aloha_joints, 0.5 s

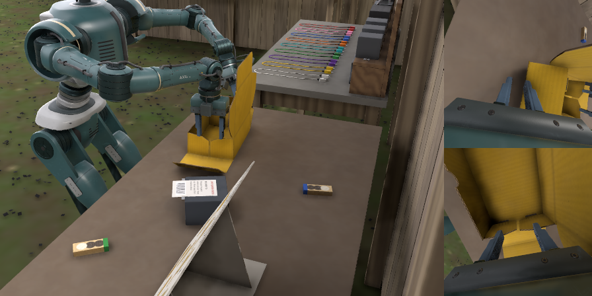R joints 87 28 -93 88 87 -85 -31, 498 -108 85, 1 0 -100, 100 3 1, 62. L joints 78 61 -91 112 70 -47 64, 506 194 76, 45 -36 -82, 3 -91 42, 25. Torso joints 355. Base. Camera 949 -1372 747, -27 84 -47, 95 32 1
[1.359, 1.058, -1.593, 1.950, 1.218, -0.826, 1.117, 0.23, 1.525, 0.492, -1.628, 1.541, 1.524, -1.488, -0.549, 0.56, 0.355, 0.000, 0.000, 0.000]

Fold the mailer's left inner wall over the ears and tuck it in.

[1.502, 0.677, -1.642, 1.905, 1.065, -1.309, 1.356, 0.60, 1.504, 0.488, -1.639, 1.525, 1.516, -1.470, -0.560, 0.57, 0.359, 0.000, 0.000, 0.000]
